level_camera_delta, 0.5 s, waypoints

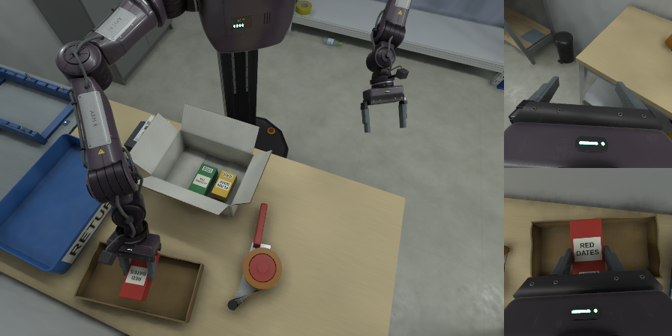R -285 744 99, -8 85 -52, -99 0 16, 58. L 432 695 532, 13 57 -81, -99 -1 -16, 110. Base. Camera 834, 1 88 48, 100 -1 0

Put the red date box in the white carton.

R627369572500461500490 L501500500 B500500500
